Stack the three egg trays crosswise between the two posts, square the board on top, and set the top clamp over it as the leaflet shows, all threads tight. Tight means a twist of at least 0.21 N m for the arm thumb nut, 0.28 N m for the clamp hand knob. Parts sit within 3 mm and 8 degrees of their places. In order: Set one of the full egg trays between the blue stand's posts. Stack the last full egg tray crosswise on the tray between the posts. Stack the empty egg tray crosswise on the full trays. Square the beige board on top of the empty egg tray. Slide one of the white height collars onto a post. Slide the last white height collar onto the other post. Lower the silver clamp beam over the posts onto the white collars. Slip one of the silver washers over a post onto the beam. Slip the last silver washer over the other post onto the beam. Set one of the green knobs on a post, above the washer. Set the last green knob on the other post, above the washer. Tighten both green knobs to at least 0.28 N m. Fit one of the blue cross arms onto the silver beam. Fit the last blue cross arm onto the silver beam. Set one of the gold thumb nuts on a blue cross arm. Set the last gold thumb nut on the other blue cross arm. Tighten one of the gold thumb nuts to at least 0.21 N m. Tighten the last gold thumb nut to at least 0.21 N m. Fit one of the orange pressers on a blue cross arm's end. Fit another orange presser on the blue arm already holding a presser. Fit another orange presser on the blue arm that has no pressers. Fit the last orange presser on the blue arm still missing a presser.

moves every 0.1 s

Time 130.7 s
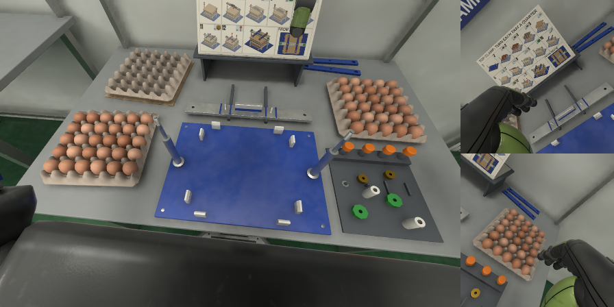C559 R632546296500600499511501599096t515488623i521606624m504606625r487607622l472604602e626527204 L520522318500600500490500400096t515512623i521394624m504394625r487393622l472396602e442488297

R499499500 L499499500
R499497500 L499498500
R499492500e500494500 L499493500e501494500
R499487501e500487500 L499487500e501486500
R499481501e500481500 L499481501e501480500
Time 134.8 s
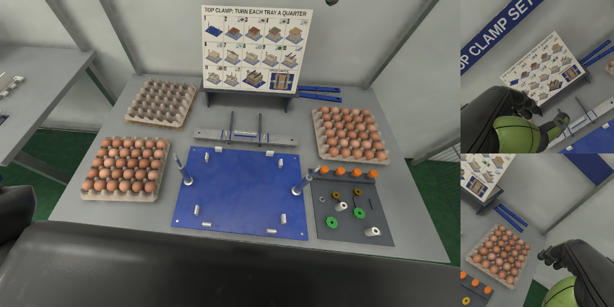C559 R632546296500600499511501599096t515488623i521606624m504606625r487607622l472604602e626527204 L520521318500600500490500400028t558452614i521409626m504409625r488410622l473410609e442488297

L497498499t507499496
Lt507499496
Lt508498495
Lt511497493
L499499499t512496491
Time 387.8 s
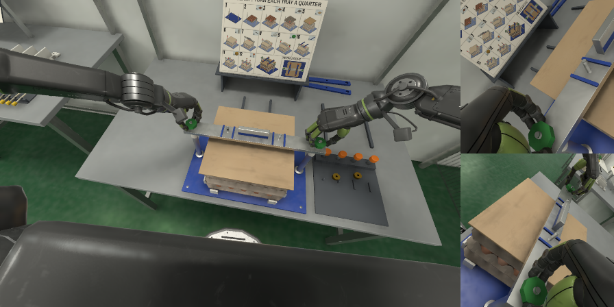C559 R573617330500600499402500522030t514523624i524568625m506570625r490543556l478541551e628545266 L468616350499600500438500421031t514475624i524429625m506429625r490457556l478458551e394531301

R499498500501522500500t502517495i499493498m500492497 L499498499500521499500t502481495i499513497m500511497
Rt501516496 L499497500500508499500t504475492i498516496m500514495
Ri499494499m500493498 Lt504473491i498517495m500515495
R499498499500500500500t501518495i498492498m500492497
Rt501518496 Lt503478493i498514496m500512496
R499498499500499500500t500507499i499497499m500497499 L500498499t501490498i499506499m500505499
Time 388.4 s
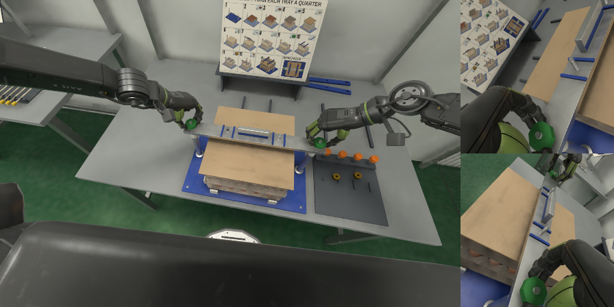C559 R572617330499600499406499535031t514523624i524568625m506570625r490543556l478541551e630545262 L468616350499600501428500431030t515475624i524430625m506429625r490457556l478458551e396525301

R500498499500497500500t500499500i500501500m500501500 L500498499500496499500t500501500i500499500m500499500e497507500
R500498499500485499500t500497500i501503500m500503500 L501499498499484500500t500503500i500497500m500497500e488525498
R499499499500470499500t500495500i500504500m500505500 L500499498499469500500t500504500i500495500m500495500e487541499
R499499500500461500500t500495500i500505500m500505500r500498504l500499503 L499498500500460499500t501503500e495540504
R499500499500453501500m500503500r500499503 L499498502500451499500
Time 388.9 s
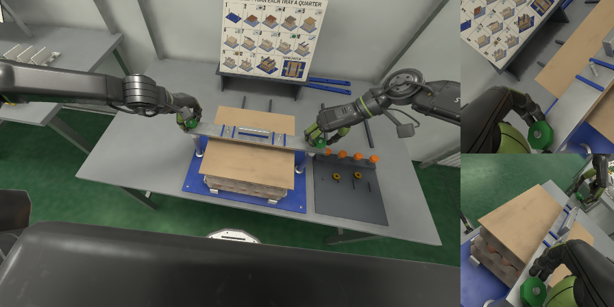C559 R573617331500600500400500497041t514518624i524573625m506575625r490543556l478541551e626546271 L468616350499600500459500409039t514479624i524425625m506424625r490457556l478458551e392539301

R500500499500448500500t500499500r500498507l501498506 L500499502500446500500t500502500r500501501l500500501
R500500499500445500500r500499504l501499504 L501500500500444500500m500501500r500502504l501502502
R500499499500444500500r500500504l500500502e467499539 L500499499500443500500t500502500r500501503l500501503
R500499498500443499500r500500502l500500502 L500499499500442501500r500502507l501502505e549504529
R500498499500443499500r500500502 L499500499500443501500t501501500l500501503
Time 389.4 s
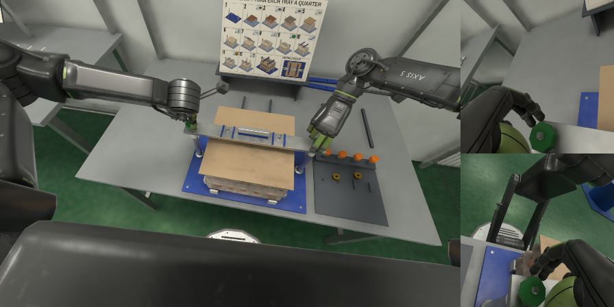C559 R572617330499600500451500413043t514517624i524575625m506576625r490541563l478540557e611547290 L468616350500600500558500418042t514482624i524424625m506425625r490459560l478460554e411544315

R500498499500444499500 L500499498500444501500r500500504e546495519
R500499499500443499500r500500502l500500502 L500500498499443501500i499500500r500500502l500500502e546482515
R500499499500444499500r500499501e480487514 L500498499499443501500r500500502l501500502e540483510
R500499499501444499500r500499501e483480510 L500498499500443500500e533489507
R500499499501444499500l501500500 L500499499500443500500l501500502
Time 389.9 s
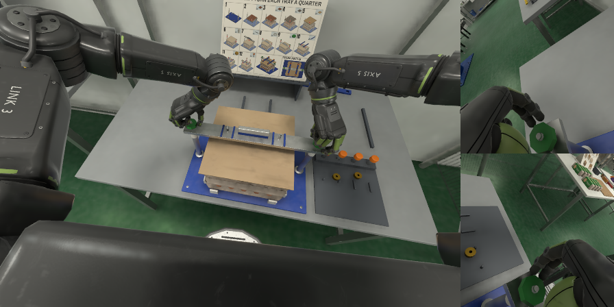C559 R572617330499600500551500414043t514517624i524575625m506576625r490540566l478539560e600541298 L468616350500600501600500510042t515482624i523424625m506425625r490460565l478460558e432539321

R500499499500444499500 L500498499500443500500r500500501e512511503
R499499499500445499500 L499500499500444500500
R499498499500444500500 L500499499500444500500
R500499499500445500500 L499499499500445499500
R500499499500444500500 L499499499500444499500
